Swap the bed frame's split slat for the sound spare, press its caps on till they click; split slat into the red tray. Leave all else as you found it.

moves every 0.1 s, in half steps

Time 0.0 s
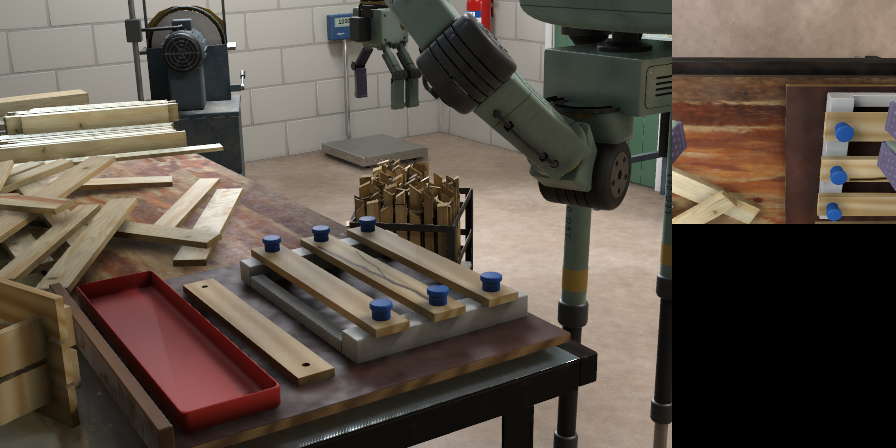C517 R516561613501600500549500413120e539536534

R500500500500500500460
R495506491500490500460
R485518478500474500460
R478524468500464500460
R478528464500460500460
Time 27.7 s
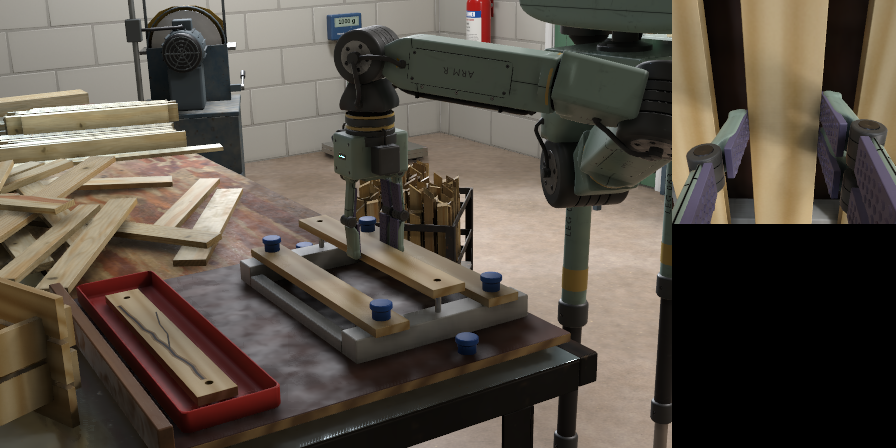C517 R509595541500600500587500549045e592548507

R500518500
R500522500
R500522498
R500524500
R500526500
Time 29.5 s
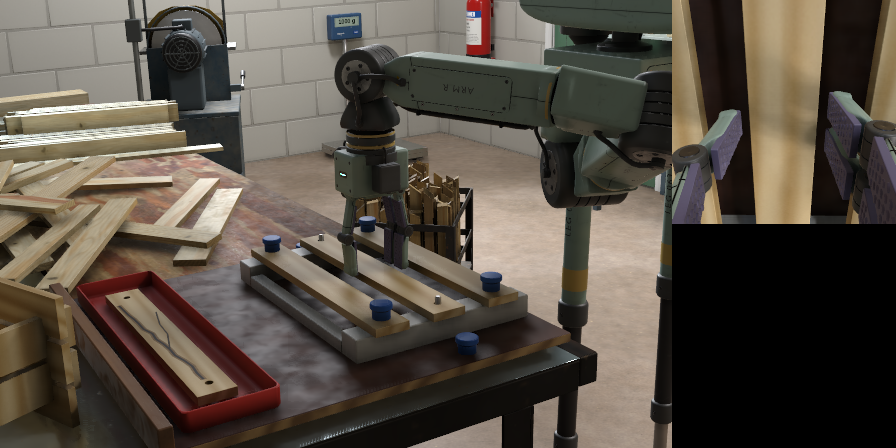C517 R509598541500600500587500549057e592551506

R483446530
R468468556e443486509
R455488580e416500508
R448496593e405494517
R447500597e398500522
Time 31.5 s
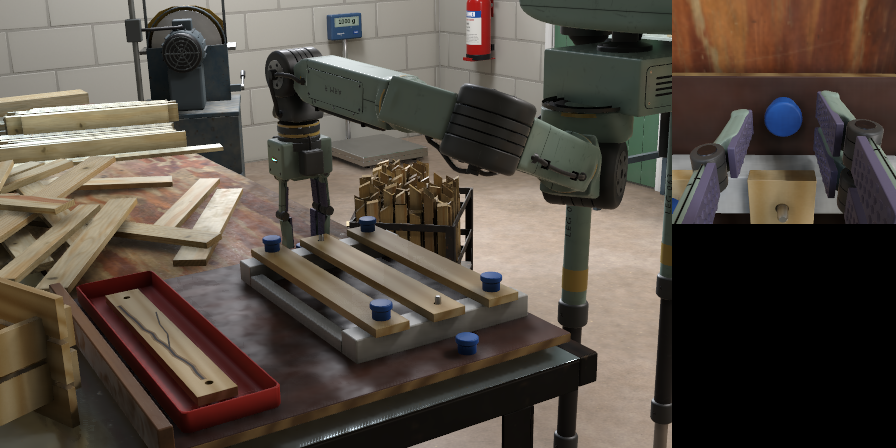C517 R484606587501600500587499549042e543554519

R500524500
R500512500
hold
hold
R500500500500500500460
R500500500500500500460
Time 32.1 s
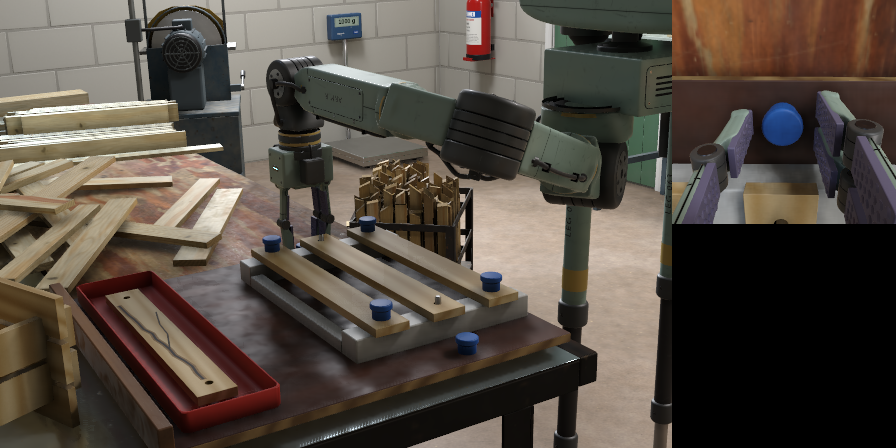C517 R484608587500600500587500549042e543555519

R500500500500500500460
R500500500500500500461
hold
hold
hold
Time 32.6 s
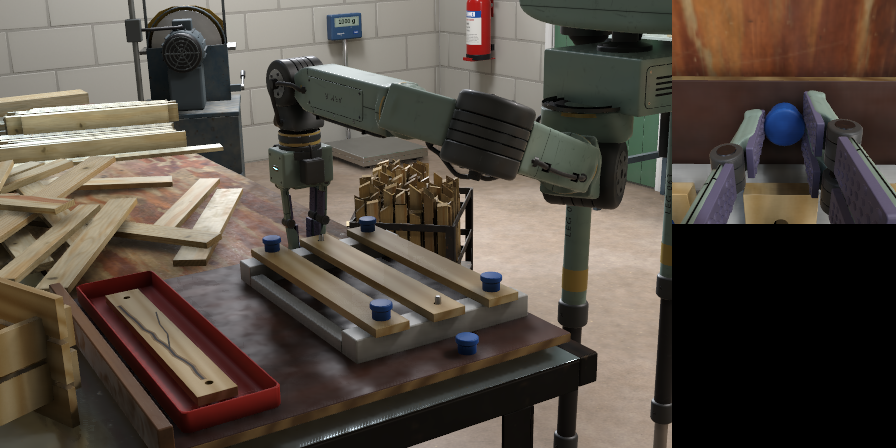C517 R484608587500600500587500549025e543555519

hold
hold
hold
R500476500
R500450500
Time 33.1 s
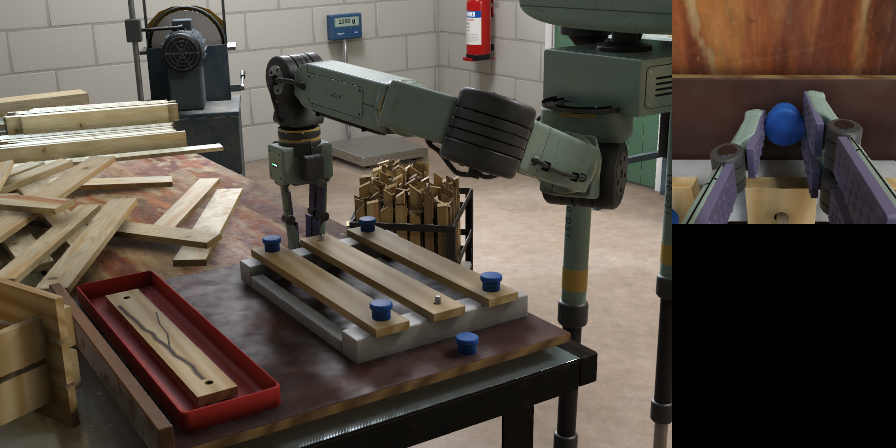C517 R484606587500600500587500549024e543555519

R502434498
R505438491
R516454468
R528472444
R531490440500500500500
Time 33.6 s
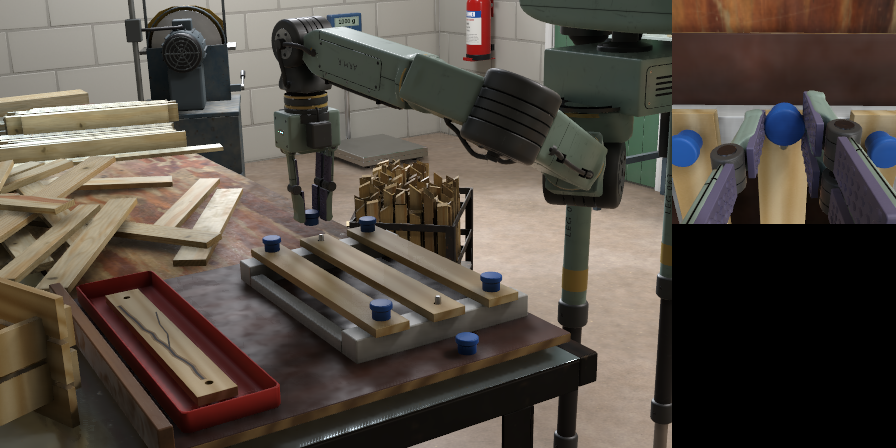C517 R488594579500600501587500549024e550550517

R526500451
R515502470
hold
hold
hold
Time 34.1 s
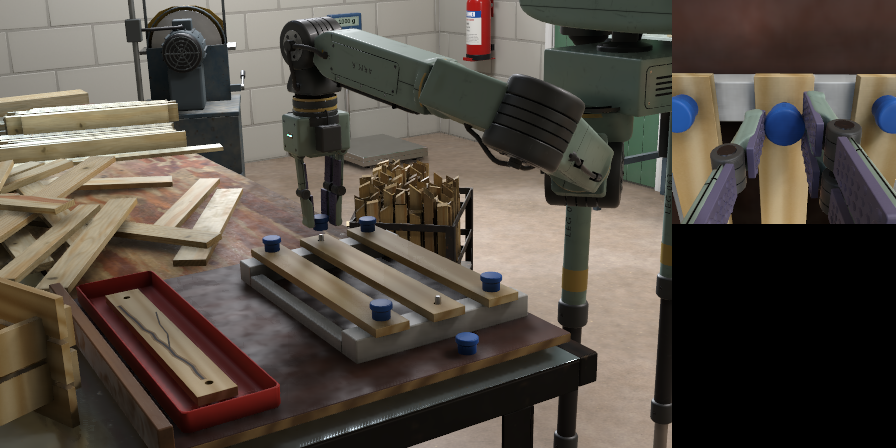C517 R491594574500600500587500549024e556551514

R500510500
R500520500
R500528500
R500526500
R500526500
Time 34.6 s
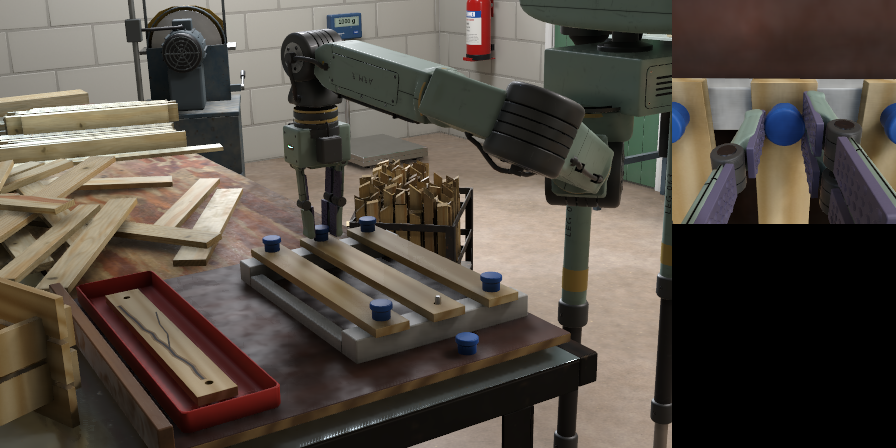C517 R491598574500600500587500549024e555553513

R500528500
R500530500
R500526500
R500514500
R500500500
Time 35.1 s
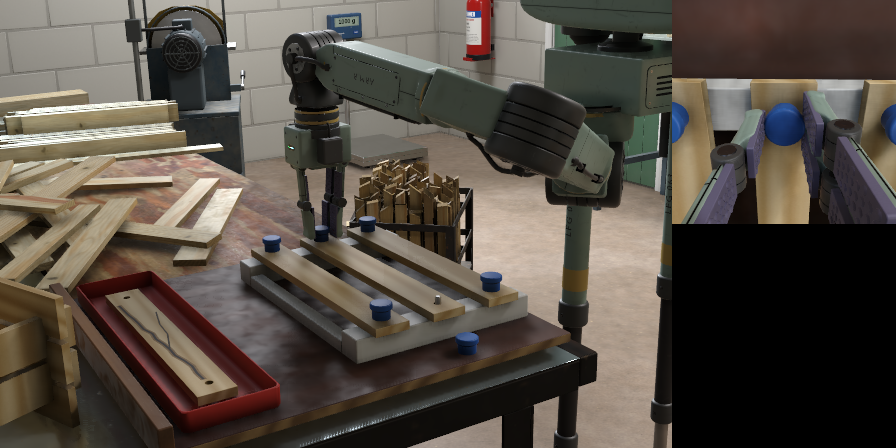C517 R491598574500600500587500549024e556553513

R500498500
hold
hold
R500498500500500498517
hold
hold
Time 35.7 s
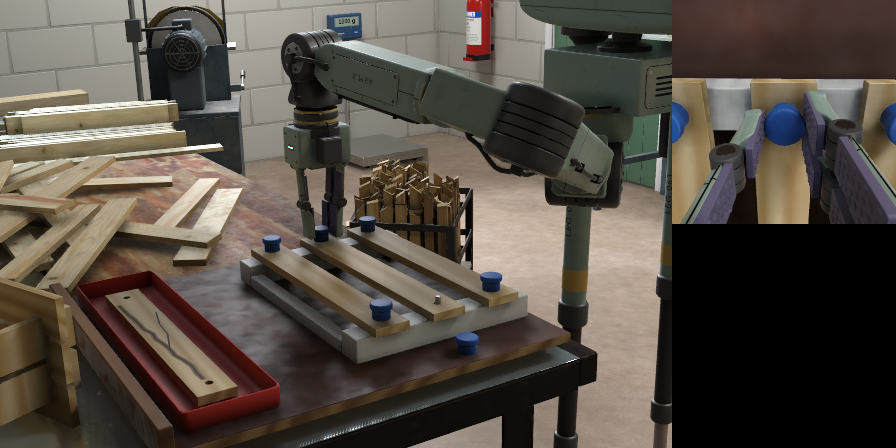C517 R491598574500600500587500549028e556553513

hold
R500500500
hold
hold
hold
R507480487
